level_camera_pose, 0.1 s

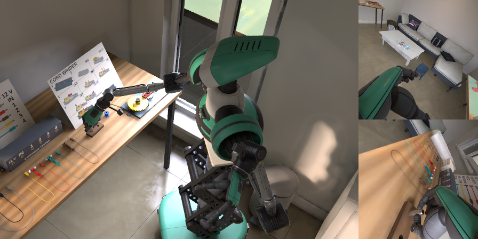R -345 1578 1420, -26 95 15, -54 -1 -84, 2, tips 18 34 106, 18 57 108, 7 44 65, -9 41 58, -21 41 53. L 159 1044 657, -84 53 -14, -26 -15 95, 96, tips 15 12 123, 21 -106 124, 4 -106 125, -13 -107 122, -28 -104 102. Base. Camera 1613, 6 72 69, 100 -8 0
R414894605474595515446499416002t500500500i500500500m500500500r500500500l500500500 L540761414416553486474485595096t500500500i500500500m500500500r500500500l500500500 B500500500

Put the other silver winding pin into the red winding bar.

R414894605474595515446499416000t500503499i501495498m500501498
